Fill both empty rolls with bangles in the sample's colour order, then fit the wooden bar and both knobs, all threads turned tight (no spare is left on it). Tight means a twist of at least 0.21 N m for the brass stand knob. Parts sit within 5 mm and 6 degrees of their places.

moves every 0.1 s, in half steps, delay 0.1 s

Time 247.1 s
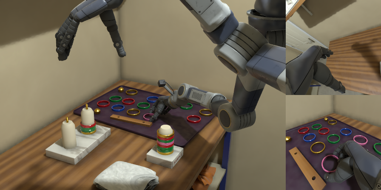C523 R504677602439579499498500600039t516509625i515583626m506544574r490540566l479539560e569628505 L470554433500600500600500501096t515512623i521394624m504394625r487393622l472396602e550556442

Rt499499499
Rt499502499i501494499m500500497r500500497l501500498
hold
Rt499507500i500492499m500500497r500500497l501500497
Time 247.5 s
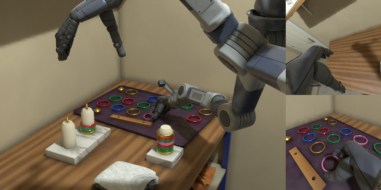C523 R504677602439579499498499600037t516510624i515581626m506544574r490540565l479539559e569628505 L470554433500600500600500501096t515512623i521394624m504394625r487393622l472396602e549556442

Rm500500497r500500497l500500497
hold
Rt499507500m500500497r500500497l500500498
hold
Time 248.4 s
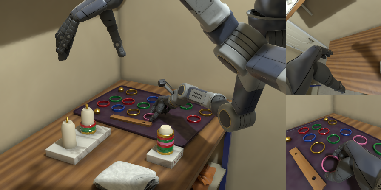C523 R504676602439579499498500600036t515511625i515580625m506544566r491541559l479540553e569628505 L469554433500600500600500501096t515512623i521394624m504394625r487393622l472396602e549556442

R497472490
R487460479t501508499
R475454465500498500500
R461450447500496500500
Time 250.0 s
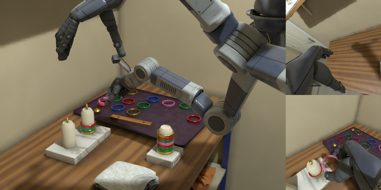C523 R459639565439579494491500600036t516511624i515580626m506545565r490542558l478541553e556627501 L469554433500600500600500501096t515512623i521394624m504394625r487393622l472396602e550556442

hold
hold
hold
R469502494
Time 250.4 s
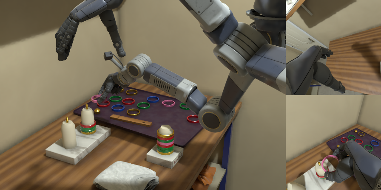C523 R455637563439579494490500599036t516511624i515580626m506545565r490542558l478541553e553625503 L470554433500600500600500501096t515512623i521394624m504394625r487393622l472396602e550556442

R440512490
R444528491
R465542494
R483546496500500502500
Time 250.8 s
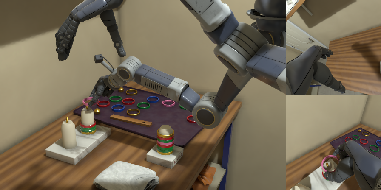C523 R445640562439579494490500599036t516511624i515580626m506545565r490542558l478541553e547622504 L469554433500600500600500501096t515512623i521394624m504394625r487393622l472396602e550556442

R498548498
R504550498
R504548498
R502542498
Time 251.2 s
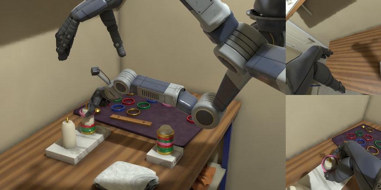C523 R443651562439579493489500599036t516511624i515580626m506545565r490542558l478541553e547623503 L470554433500600500600500501096t515512623i521394624m504394625r487393622l472396602e550556442

R502536498
R502520498e503498506
hold
hold
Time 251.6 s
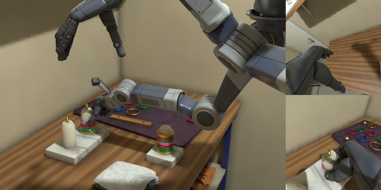C523 R442660562439579493489500599036t516511624i515580626m506545565r490542558l478541553e548623503 L469554433500600500600500501096t515512623i521394624m504394625r487393622l472396602e550556442

hold
Rt501505500i500495500
Rt500502500i500498500
Rt500499500i500501500
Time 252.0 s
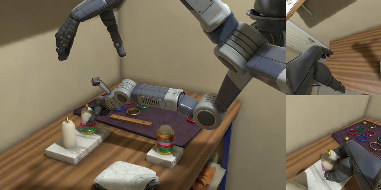C523 R443659562439579494490500599036t516511624i515580626m506545565r490542558l478541553e548623503 L470554433500600500600500501096t515512623i521394624m504394625r487393622l472396602e550556442

Rt500498500i500502500
Rt500497500i500503500
Rt500496500i500504500
Rt499497500i500505500m500499504r500500502l500500502
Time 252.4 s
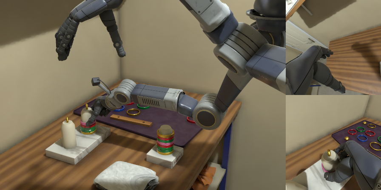C523 R443659562439579494490500599040t516509624i515582626m506545565r490542558l478541553e548623503 L470554433500600500600500501096t515512623i521394624m504394625r487393622l472396602e550556442

Rm500500506
R506496497t499500500m500500506r500499506l501497503
R518486500m500500505l501498503
R534472502r500499505l501499503
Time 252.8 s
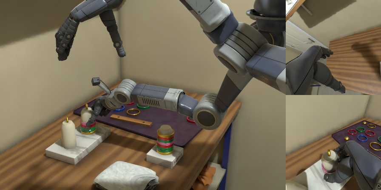C523 R443659562439579494490500599045t515506624i515587626m506544571r490541561l478540555e548623503 L469554433500600500600500501096t515512623i521394624m504394625r487393622l472396602e550556442

R551450505500506500500r500500502
R562434512500514500500r500500502l500500502
R567444536500522500500
R565466562500530500500
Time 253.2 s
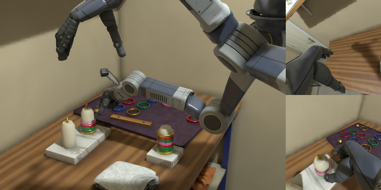C523 R453649564438579497495500600044t515506624i515587626m506544574r490540565l479539558e554626501 L470554433500600500600500501096t515512623i521394624m504394625r487393622l472396602e550556442

R557492581500536500500
R552508590500536500500
R550512592500536500500
R552512590500536500500
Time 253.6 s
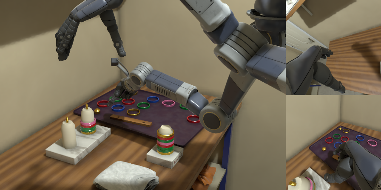C523 R466647581439579512520500598044t515506624i515587626m506544574r490540566l478539559e553626503 L470554433500600500600500501096t515512623i521394624m504394625r487393622l472396602e550556442

R557512585502536500500e488482532
R567514578502536500500e494484531
R577516569500536500500
R586516557500536500500
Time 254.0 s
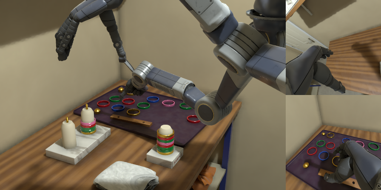C523 R478650601445579528546500589044t515506624i515587626m506544574r490540566l478539559e551622509 L470554433500600500600500501096t515512623i521394624m504394625r487393622l472396602e550556442

R593516546500536500500
R599516535500536500500
R602516527502536500500
R604514521502536500500
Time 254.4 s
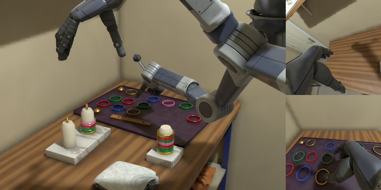C523 R499655613454579541568501573044t515506624i515587626m506544574r490540566l478539559e553622510 L470554433500600500600500501096t515512623i521394624m504394625r487393622l472396602e550556442

R605516513500536500500
R606516508500536500500
R607516504500536498500
R605514498500534500500
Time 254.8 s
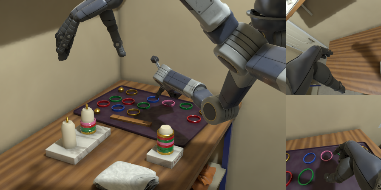C523 R522658618467578553585500552044t515506624i515587626m506544574r490540566l478539559e557624509 L470554433500600500600500501096t515512623i521394624m504394625r487393622l472396602e550556442

R596512498500532500500
R582512495500528500500e517502504
R548504496500516500500
R516500498
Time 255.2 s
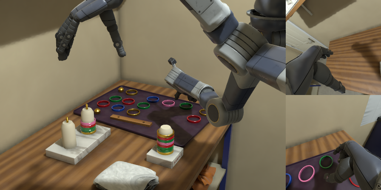C523 R544662618481579559595500530044t515506624i515587626m506544574r490540566l478539559e561626508 L470554433500600500600500501096t515512623i521394624m504394625r487393622l472396602e550556442

hold
hold
R503522520500494498500
R503548542500488498500
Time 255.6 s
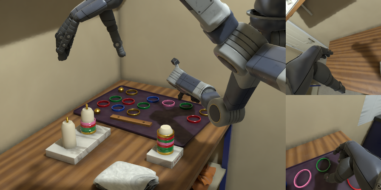C523 R545662618482579559596501528044t515506624i515587626m506544574r490540566l478539559e561626508 L469554433500600500600500501096t515512623i521394624m504394625r487393622l472396602e549556442

R504552544500488500500
R501546536502492500500
R499536522502496500500
R499524510
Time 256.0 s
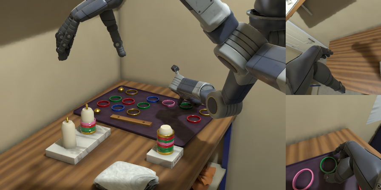C523 R545673627479579558594499535044t515506624i515587626m506544574r490540566l478539559e560621516 L470554433500600500600500501096t515512623i521394624m504394625r487393622l472396602e550556442

R500512502
hold
hold
Rt499504500i500497500
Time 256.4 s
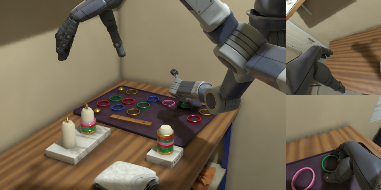C523 R545677628478579558593499536044t516506624i515587626m506544574r490540566l478539559e560619518 L470554433500600500600500501096t515512623i521394624m504394625r487393622l472396602e549556442

Rt499511500i500490500
Ri500489500
Rt499505500i500495500
Ri501498500r500500499
Rt499505499i501496499m500500497r500500497l501501498
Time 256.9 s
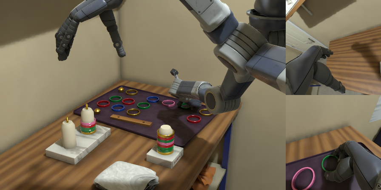C523 R545677629478579558593499536036t516511625i515581626m506544574r490540566l478539559e560619518 L469554433500600500600500501096t515512623i521394624m504394625r487393622l472396602e550556442

Rt499507499i501494499
Rm500500497r500500497l501501497
Rt499508500i500493500m500500497r500500497
hold
Rm500500497r500500497l500500498
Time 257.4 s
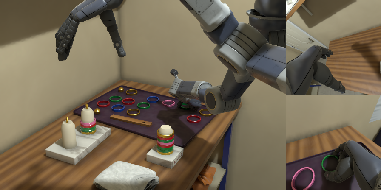C523 R545677628478579558593499536036t516512624i515581625m506544569r490540562l479540556e560619518 L470554433500600500600500501096t515512623i521394624m504394625r487393622l472396602e550556442

hold
R504496499m500500497r500501498l500501498
R502494500
R502488498
R499482496r500501499
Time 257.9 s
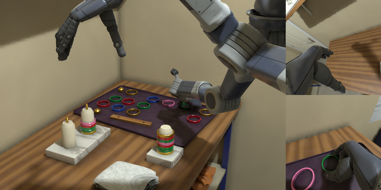C523 R545676629479579558593499536035t516512625i515581626m506544566r490541559l479541553e560619518 L470554433500600500600500501096t515512623i521394624m504394625r487393622l472396602e550556442

R497476492500498500500
R490468483500494500500
R473460465500486500500
R459458447500476500500
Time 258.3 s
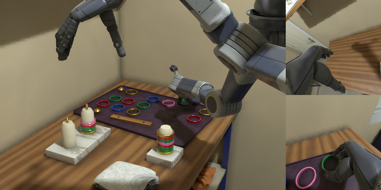C523 R543671626477579557592499539035t515512625i515581626m506544565r490542559l479541553e560622515 L470554433500600500600500501096t515512623i521394624m504394625r487393622l472396602e550556442

R447462432500470500500
R440466423500466500500
R435468420500464502500
R433468422500464502500
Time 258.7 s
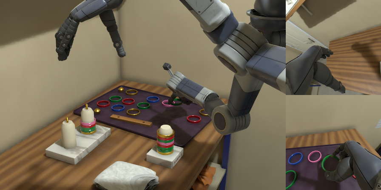C523 R530663610464579550581499559035t515512625i515581626m506544565r490542559l479541553e564629502 L470554433500600500600500501096t515512623i521394624m504394625r487393622l472396602e549556442

R430468426500464500500
R426468431500464500500
R423468435500466500500t501507499
R419468438500466500500
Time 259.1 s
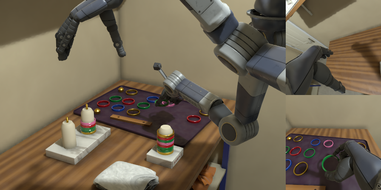C523 R513656594452579538562499579035t515512625i515581626m506544565r490542559l479541553e568632492 L470554433500600500600500501096t515512623i521394624m504394625r487393622l472396602e550556442

R418468442500464500500
R414468447500464502500
R413466449500464502500e490496517
R411468449498464500500
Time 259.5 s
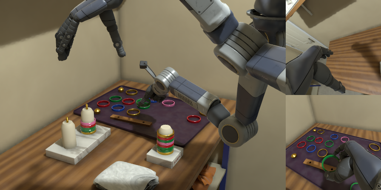C523 R494649581444579524538499592035t516512624i515581626m506544565r490542559l479541553e567632491 L470554433500600500600500501096t515512623i521394624m504394625r487393622l472396602e550556442

R411468455498466500500
R409468455500466500500
R408466458500464500500
R408466460500464502500
